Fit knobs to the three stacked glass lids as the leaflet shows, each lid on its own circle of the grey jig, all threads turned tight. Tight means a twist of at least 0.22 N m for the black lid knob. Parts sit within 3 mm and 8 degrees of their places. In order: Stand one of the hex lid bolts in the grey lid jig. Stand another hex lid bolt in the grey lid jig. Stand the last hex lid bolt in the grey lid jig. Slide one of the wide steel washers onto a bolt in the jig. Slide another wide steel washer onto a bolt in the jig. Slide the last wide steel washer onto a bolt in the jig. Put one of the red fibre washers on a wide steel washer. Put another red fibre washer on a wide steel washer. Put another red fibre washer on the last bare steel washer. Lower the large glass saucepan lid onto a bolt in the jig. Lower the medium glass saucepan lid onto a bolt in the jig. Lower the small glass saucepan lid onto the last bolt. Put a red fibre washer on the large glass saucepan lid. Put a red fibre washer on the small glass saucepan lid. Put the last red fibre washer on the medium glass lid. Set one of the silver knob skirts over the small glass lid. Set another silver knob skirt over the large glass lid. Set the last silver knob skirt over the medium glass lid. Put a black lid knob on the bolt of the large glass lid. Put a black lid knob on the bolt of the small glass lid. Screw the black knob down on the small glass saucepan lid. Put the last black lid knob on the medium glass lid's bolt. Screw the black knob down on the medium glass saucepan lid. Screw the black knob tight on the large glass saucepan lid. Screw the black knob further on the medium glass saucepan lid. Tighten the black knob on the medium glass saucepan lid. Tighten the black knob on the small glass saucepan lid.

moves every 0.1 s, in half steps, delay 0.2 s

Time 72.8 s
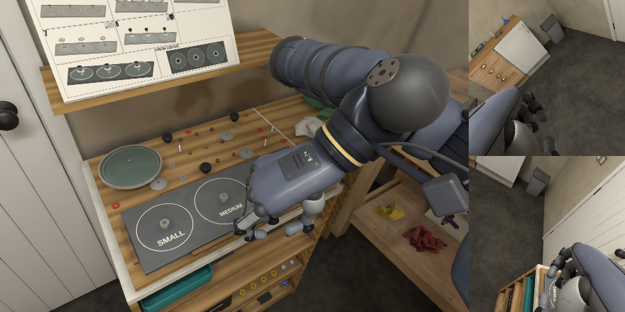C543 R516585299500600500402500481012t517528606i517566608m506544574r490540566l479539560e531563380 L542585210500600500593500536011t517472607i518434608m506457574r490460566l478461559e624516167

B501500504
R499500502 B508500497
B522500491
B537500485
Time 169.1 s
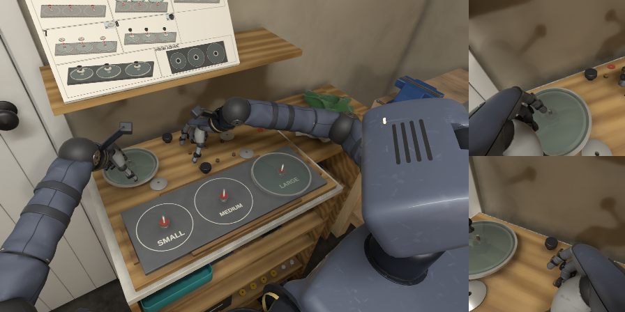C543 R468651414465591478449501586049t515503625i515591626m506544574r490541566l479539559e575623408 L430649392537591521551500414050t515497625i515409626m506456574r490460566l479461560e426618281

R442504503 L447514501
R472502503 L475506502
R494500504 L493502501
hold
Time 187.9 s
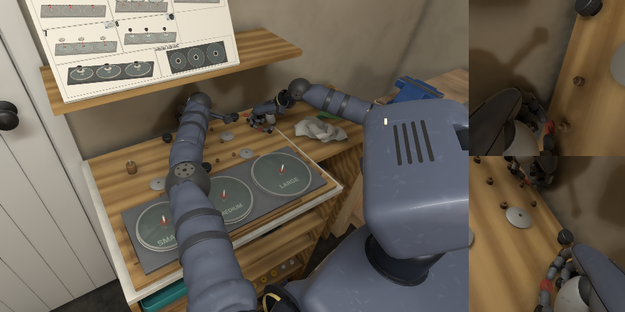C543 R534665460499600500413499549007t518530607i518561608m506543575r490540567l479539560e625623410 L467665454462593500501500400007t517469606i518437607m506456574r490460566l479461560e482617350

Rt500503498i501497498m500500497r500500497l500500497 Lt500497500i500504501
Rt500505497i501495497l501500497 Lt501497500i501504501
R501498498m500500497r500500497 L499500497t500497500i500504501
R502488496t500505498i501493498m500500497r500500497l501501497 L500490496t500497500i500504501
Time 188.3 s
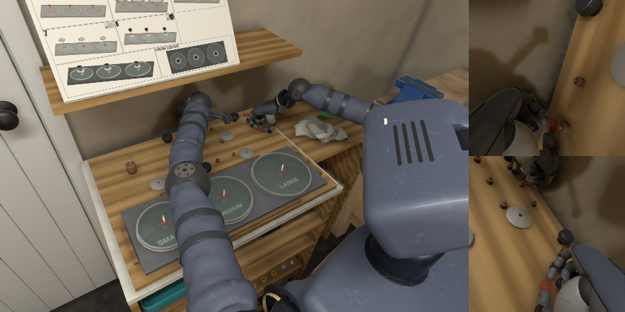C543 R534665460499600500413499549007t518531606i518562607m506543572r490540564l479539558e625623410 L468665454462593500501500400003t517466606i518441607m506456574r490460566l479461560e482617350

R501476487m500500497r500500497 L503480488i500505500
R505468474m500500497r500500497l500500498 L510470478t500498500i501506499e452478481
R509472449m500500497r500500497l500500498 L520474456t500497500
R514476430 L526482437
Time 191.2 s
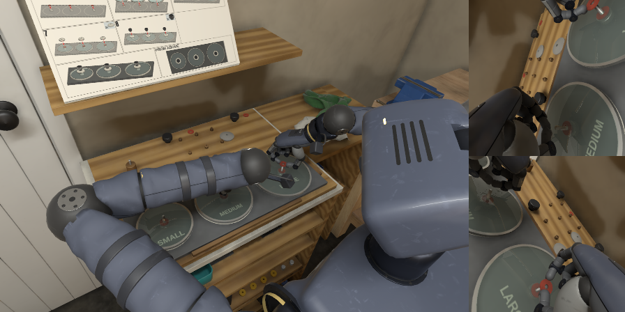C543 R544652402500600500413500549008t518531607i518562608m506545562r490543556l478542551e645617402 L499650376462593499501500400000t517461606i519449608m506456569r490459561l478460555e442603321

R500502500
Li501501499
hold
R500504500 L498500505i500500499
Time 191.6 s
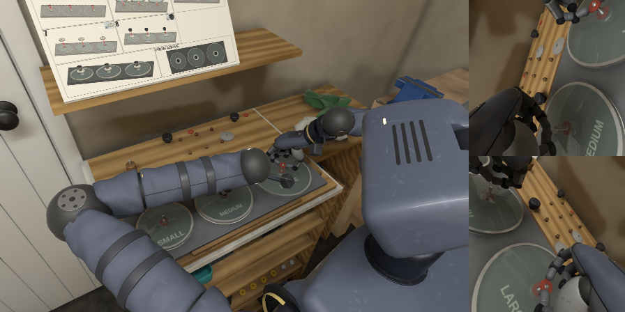C543 R545653402500600500413500549008t518531607i518562608m506545562r490543556l478542551e645617402 L499650376462593499501500400000t517461606i519449607m506456569r490459561l478460555e442603321

R501518498 L492500523t500504501i499494500m500500502r500500502l500500502
R501524498t500503498i501495498 L485502544t500510501i499486501m500500504r500501503l501501503
R500516500t500501500i500499500 L474504567t500513502i498484501m500500505r500502503l501502503
Rt500499500i500501500 L465504587t500510501r500501503l500501502
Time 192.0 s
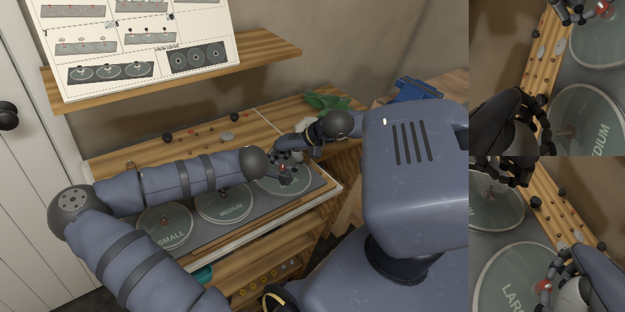C543 R545656402500600500413500549008t518531607i518561608m506545562r490543556l478542551e646618402 L498650381462593499501500400000t517465607i519442607m506456571r490459562l479460557e443604322

Rt500497501i500503500 L459506602l500500502e515508520
R500494500t500496500i500504500 L458508608t500502499e518508523
R500480500t499496500i499506500m500499505r500500503l500499503 L457510612r500499501e526512531
R505470504m500499506r500498506 L457510612t500500499i500501500e529512533
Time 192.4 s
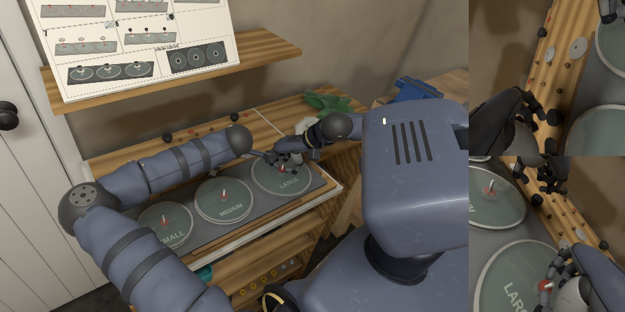C543 R545657402500600500413500549012t518528607i518564608m506545562r490543556l478542551e646618402 L490651402462593499501499400016t517474607i517431608m506456574r490460565l479461559e446605326

R516474514500496500500t499499499m500500506r500499503l501497504 L455510611e540510542
R532478527500494500500m500500506r500498505l501498503 L457510612e547510543
R551474542500492500500m500499505r500499505l501499503 L457510612
R566468553500490500500m500499504 L458508608
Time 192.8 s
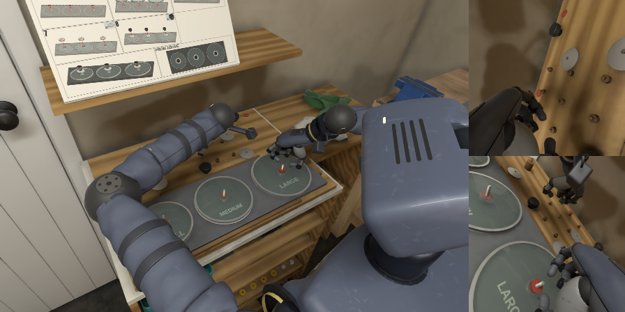C543 R548651405500600500412500547016t517526606i518568608m506544570r490541561l479539556e649616400 L480653426463593498501499400015t517474606i517432608m506456574r490460566l479461560e455608335

R572466559500488500500l500500502 L464506596
R574468559500488500500 L470506583
R573468561500488500500m500500501l500500502 L475504566
R569470557500490500500 L482502551
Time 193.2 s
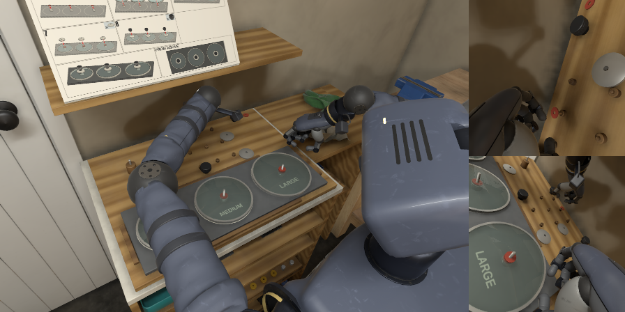C543 R563644417500600500408500540015t517526606i517569608m506543574r490541565l479539558e661613390 L473655447463593498501499400015t517474606i517432608m506456574r490460566l479461560e471611346

R555476544500492500500r500499501 L490502528
R539484530500494500500
R519490517501496498500
hold
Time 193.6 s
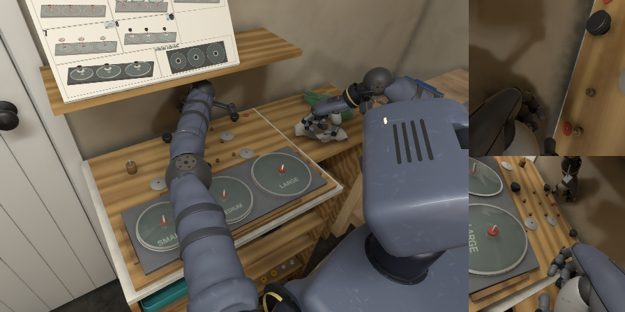C543 R574639426499600500406499534015t517526606i517569608m506543574r490540566l478539560e665613385 L470656454463593499501499400015t517474606i517432608m506456574r490460566l479461560e483612350

R500500500
hold
L502502501
L500518500
L500536500
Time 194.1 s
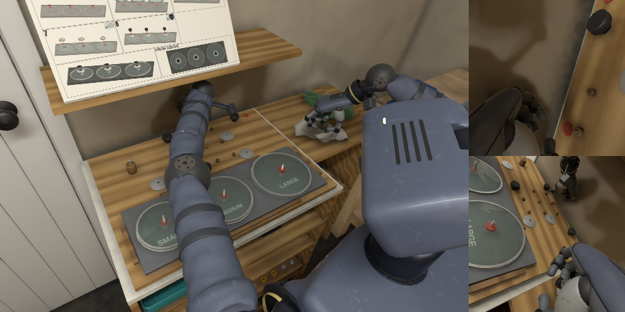C543 R576639428500600500406500533015t517526606i517569608m506543574r490540566l479539560e666612385 L470656454462593499501500400015t517474606i517432608m506456574r490460566l479461560e482612350

L498542499
L500534500t500496500i500505500
L500524500t500495500
L500516500i500506500
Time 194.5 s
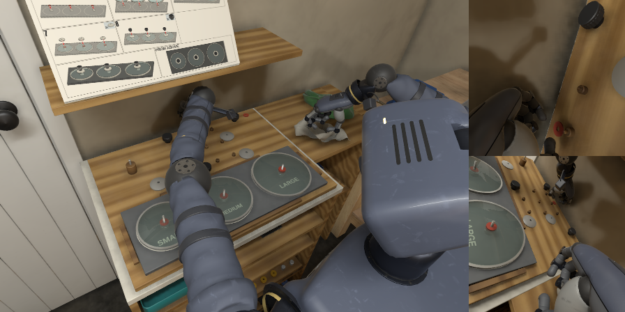C543 R576639428500600500406500533015t517526606i517569608m506543574r490540566l479539560e666612385 L470663454462593499501500400015t517474606i517432608m506456574r490460566l479461560e483616350

Li501505500
L499510497t500498500i500505500
Lt500498500i500505500
Lt500501500i500501500
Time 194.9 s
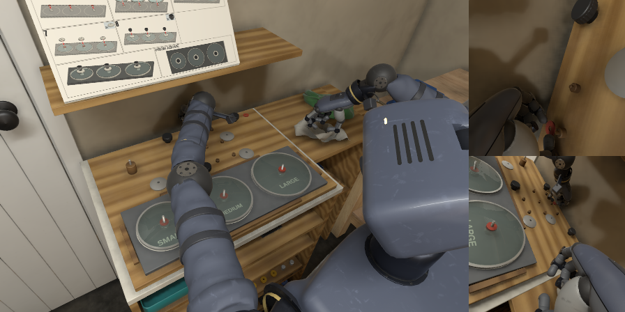C543 R576639427500600500406500533015t517526606i517569608m506543574r490540566l479539560e666612385 L470665454462593500501500400007t517469607i518438608m506456574r490460566l479461560e483617350

Lt501499499i501503499m500500499r500500499l500500499
L499508497t501497498i501505498m500500497r500500497l500500497
L499500497t501494498i501506498l501500497
L500490496m500500497r500500497
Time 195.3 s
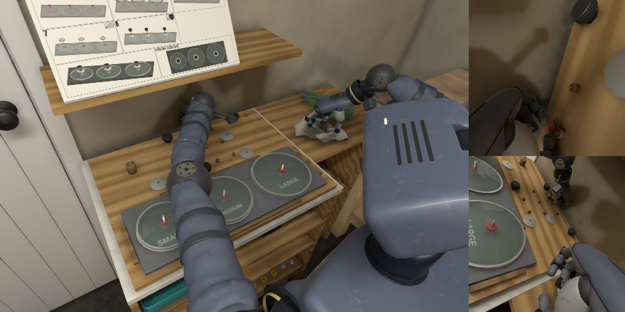C543 R576639427500600500406500533015t517526606i517569608m506543574r490540566l479539560e666612385 L470665454462593500501500400005t517469606i518440607m506456573r490460565l479461559e482617350

L505474489t500496499i500504499m500500497r500500497l501499497
L510464478i500503500m500500497e455474484
L509470469t500499502i500501503m500500505r500500504l500500504
L505488478t500498503i500502503
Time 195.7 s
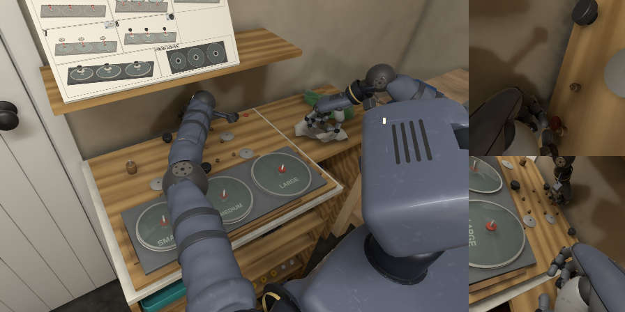C543 R576639428500600500406500533015t517526606i517569608m506543574r490540566l479539560e666612385 L471662452462593500501500400000t518463604i519446605m506456569r491460561l479461555e477614348

Lt499498502i500503502
Lt499496501l500500501
L501498503500500500500t500505500i499492499
L502490510t500514499i498484499
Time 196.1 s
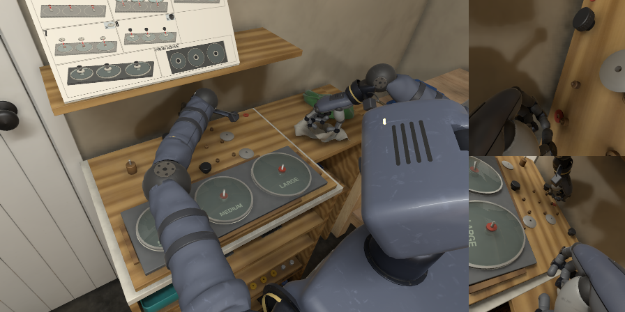C543 R576639428500600500406500533015t517526606i517569608m506543574r490540566l479539560e666612385 L472659449462593500501500400000t518461607i519448609m506457574r491460566l479461560e473613346

L503484519
L505484524t500508500
L506486520
L502492510500500500500
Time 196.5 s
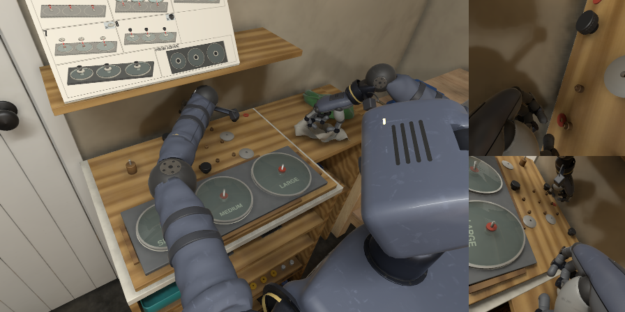C543 R576639427500600500406500533015t517526606i517569608m506543574r490540566l479539560e666612385 L472657451462593500501500400013t517473606i517433608m506456574r491460566l479461560e479612349

hold
hold
hold
L502518501
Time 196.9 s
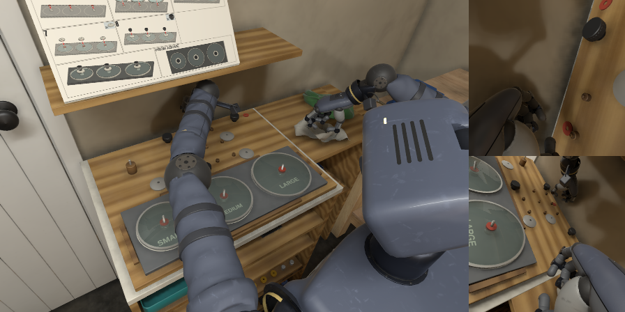C543 R576639427500600500406500533015t517526606i517569608m506543574r490540566l479539560e666612385 L473656453463593499501500400015t518474607i517432608m506456574r491460566l479461560e482611350

L502538501
L500544500
L498536499t500496500i501504500
L500524500t500495500i501505500
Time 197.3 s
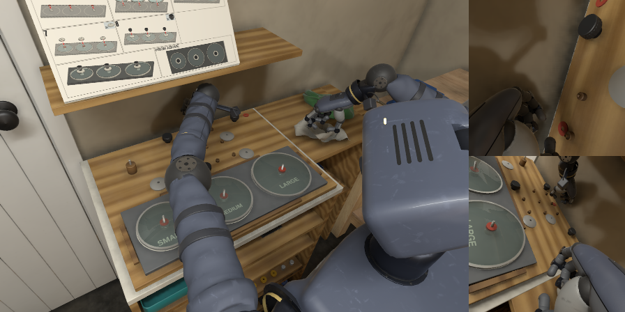C543 R576639428500600500406500533015t517526606i517569608m506543574r490540566l479539560e666612385 L473661454463593499501500400015t518474607i517432608m506456574r491460566l479461560e482615350

L500516500i501505500
L502510501i500505500
Li500505500
Lt500498500
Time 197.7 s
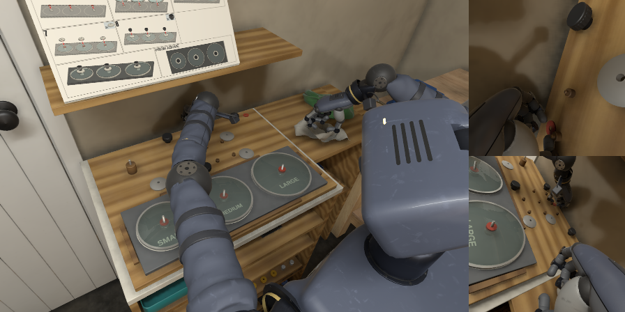C543 R576639427500600500406500533015t517526606i517569608m506543574r490540566l479539560e666612385 L473665454462593500501500400009t517470607i518436607m506456574r491460566l479461560e483616350

L501508498t501497500i501504501
Lt501496500i500504501
L500506500t501496500i500504501
L500500500t501496500i500504501
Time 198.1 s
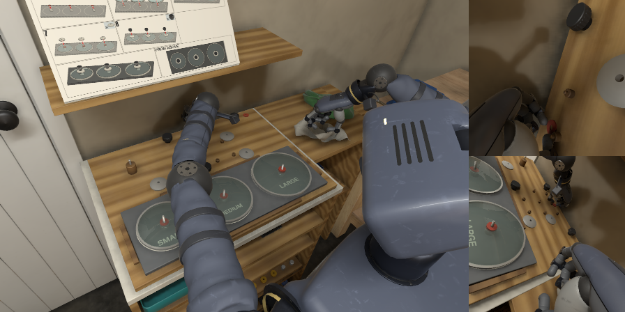C543 R576639427500600500406500533015t517526606i517569608m506543574r490540566l479539560e666612385 L473665454462593500501501400004t516468607i519441607m506456574r491460566l479461560e483617350

L501490498i500499501
L501474494t501497500i500498500
L503462488t501497500
L510466467
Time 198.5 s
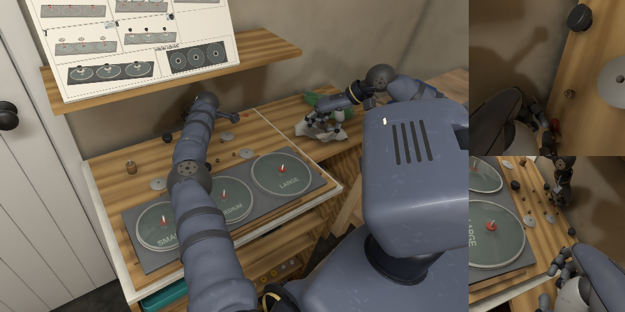C543 R576639428500600500406500533015t517526606i518569608m506543574r490540566l479539560e666612385 L473664454463593499501500400000t517464607i519443608m506456574r491460566l479461560e482615350

L517480446t500496500e421480465
L523486425t500496500e413476455
L531486406t500500499
L536486394t500499498i500503499m500500499r500500499l500500499
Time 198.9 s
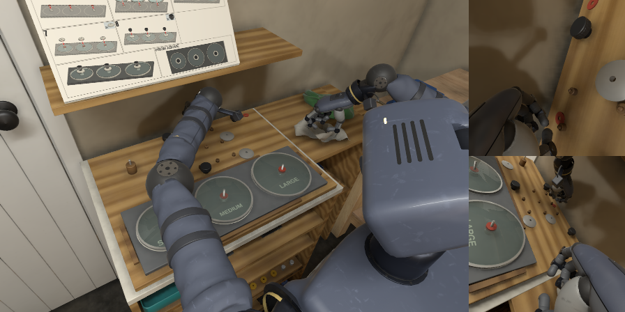C543 R576639428500600500406500533015t517526606i517569608m506543574r490540566l479539560e666613385 L476658445462593500501500400000t518460607i519442608m506456574r491460566l479461560e467611343

L541484384t500498500i500505500m500501500r499500500l500499500
L542484381m500500501l500500501e445478451
L543484379i501504500m500500501r500500501l500500501
L544484377t500499499i500502499m500499500l500500499
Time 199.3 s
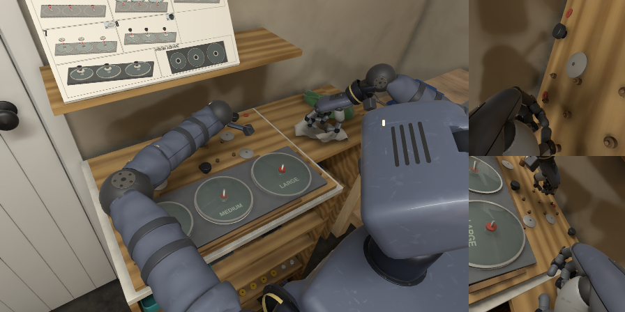C543 R576639428500600500406500533015t517526606i517569608m506543574r490540566l479539560e666613385 L484654422462593501501501400000t518458606i519445608m506457574r490460566l479461559e452607332

L544484377t500498498i500503498m500500497r500500498l500500498
L541484383i500503498r500500497l501500497e476482470
L539486388m500500497r500500497e481478474
L534490404m500500497r500500497l500500498
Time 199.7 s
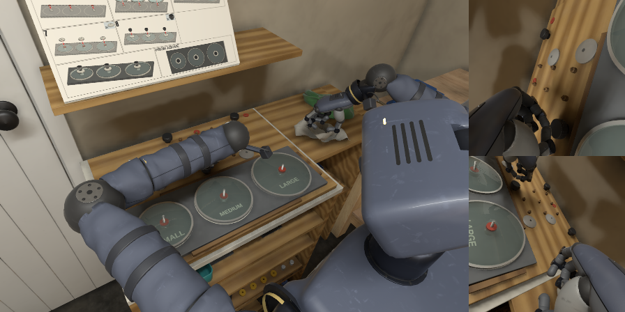C543 R576639428500600500406500533015t517526606i517569608m506543574r490540566l479539560e666612385 L493651396462593501501501400000t517458606i519446608m506457573r490460565l478461559e444604323

L526496426m500500497r500499498l500499498
L516502455r500499498
L507502479
hold
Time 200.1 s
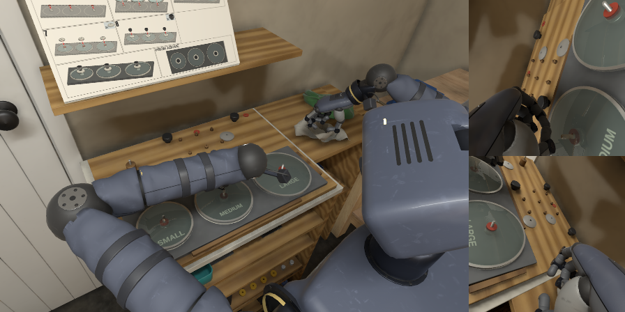C543 R576639427500600500406500533015t517526606i517569608m506543574r490540566l479539560e666612385 L499649378462593501501501400000t517458606i519447608m506456569r490459562l479460556e442602321

hold
hold
R481502504 L482496492500502496500t500499499i500501499
R460506511 L459492479501502494500t500505501i499495500m500500502r500500502l500500501
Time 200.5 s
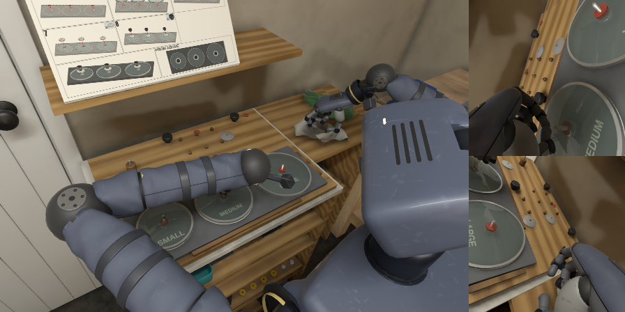C543 R576639428500600500406500533015t517526606i517569608m506543574r490540566l479539560e666612385 L499650376462593500501500400000t517458606i519447608m507457569r490459561l479460555e442602321

R434512516500498500500 L430488465500504489500t500512501i499488500m500500505r500501504l500500502
R414514521 L409484453500506485500t500513500i498487500m500500505r500501505
R397516524500498500500 L395482447499508482500t500512501m500500502r500500502l500500502e439516337
R387518527500496500500 L386482442499510482500t500506501m500500501r500500501e458514324
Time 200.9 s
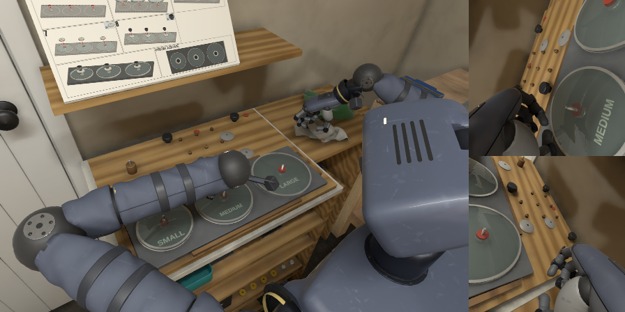C543 R563641431500600500405500532015t517526606i517569608m506543574r490540566l479539560e656614394 L486647370469595501498500400007t517468607i518436608m507457573r490460565l479460557e431605302

R384520529 L385482440499508482500t500502500i500499500e476518323
R384520529502498501500 L385480440497508481500l500501501e496518341
R389518527502498501500 L382480441497508481500t500500499e512514361
R396522526502498501500 L384482442497508481500
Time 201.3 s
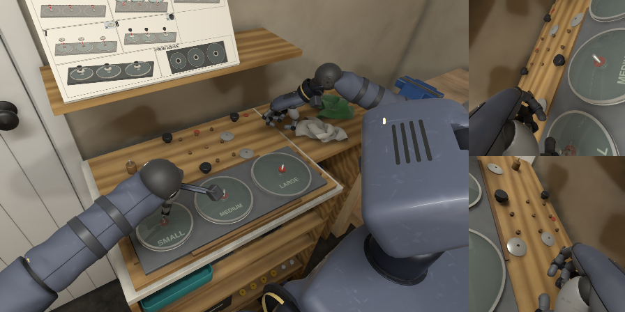C543 R539645437500600500405501530015t517526606i517569608m506543574r490540566l479539560e635617407 L462643358483598501492500400014t517473607i517432608m507457574r490460566l478460558e425608266

R410528526502498501500 L389484444499508482500l501500501
R420538521502498501500 L400486449498508484500
R412532524502498501500 L421488461499506488500
R396520528501498503500 L446490474497504492500
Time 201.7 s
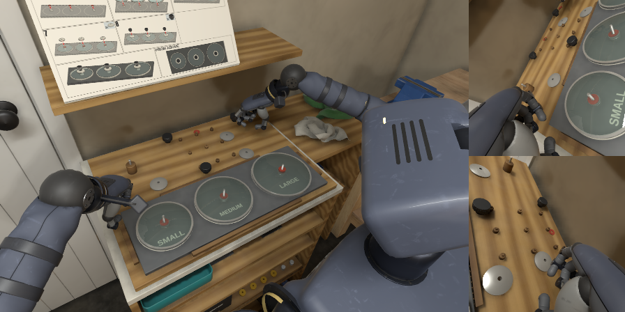C543 R519651442501600500404501528015t517526606i517569608m506543574r490540566l479539560e616619413 L439640346496600501486500401014t517473606i517432608m507457574r490460566l479461560e429611245

R384508529501498503500e377492500 L472496485
R383504531502498501500e371486489
R390502530502498501500e370486477 L501500498500500500500
R403504527502498501500e375488466 L502500501
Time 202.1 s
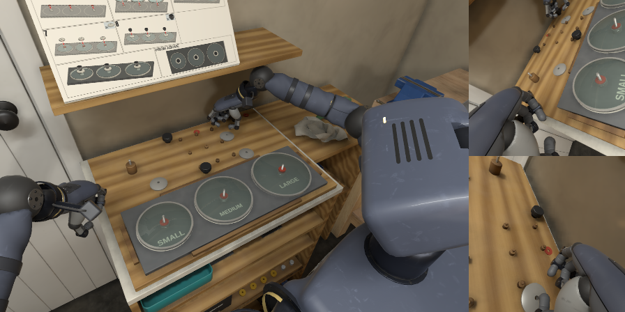C543 R495654449501600499404501527015t517526606i517569608m506543574r490540566l479539560e590619413 L432639342500600500484500401014t517473606i517432608m507457574r490460566l479461560e430611242

R425504521502498501500e396486463
R447504516e421486465
R474502510
hold
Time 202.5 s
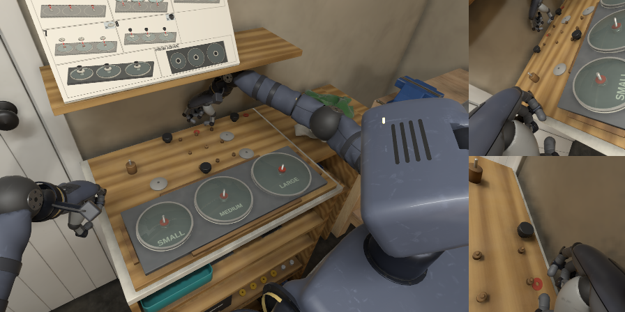C543 R478656453501600499403501525015t517526606i517569608m506543574r490540566l479539560e567616405 L432639342500600500484500401014t517473606i517432608m507457574r490460566l479461560e430611242

R501498503
hold
R500504500
R500520500
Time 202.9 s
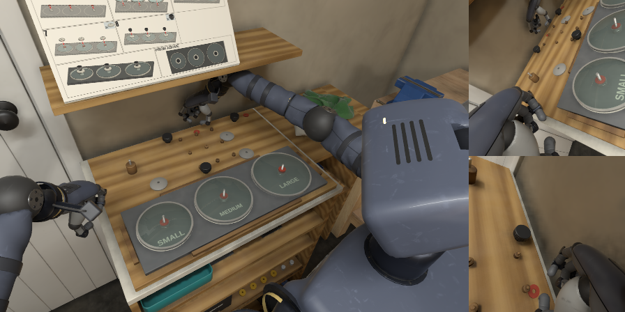C543 R477656454500600500403500525015t517526606i517569608m506543574r490540566l479539560e565615404 L432639342500600500484500401014t517473606i517432608m507457574r490460566l479461560e430611242

R500538500
R502542501 L500500500
R502536501t500504500i500495499
R502526501t500505500i500494499
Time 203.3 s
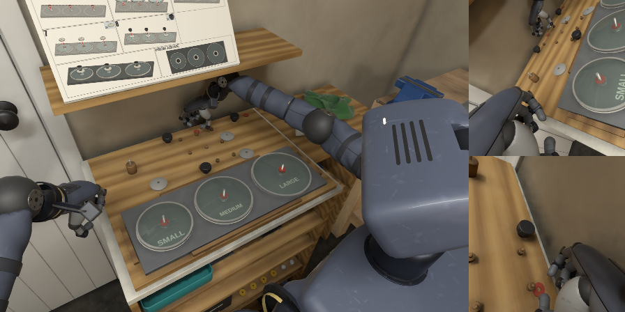C543 R477662454500600500403500525015t517526606i517569608m506543574r490540566l479539560e565619404 L432639342500600500484500401014t517473606i517432608m507457574r490460566l479461560e430611242

R500518500
Ri500495500
R501506498i500496501
R501506498500500500500t500499500i500501500
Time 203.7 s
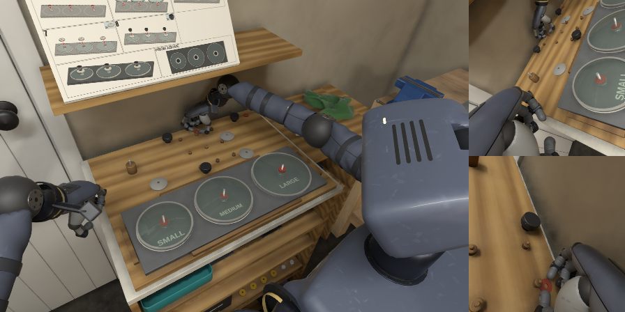C543 R477666454500600500403500525007t517531606i518563607m506543574r490540566l479539560e565621404 L432639342500600500484500401014t517473606i517432608m507457574r490460566l479461560e430611242

Ri500499499m500500499r500500499l500500499
Rt501502498i501497498m500500497r500500497l501500498
R502504501t501506498i501493498l501500497
R501496503m500500497r500500497
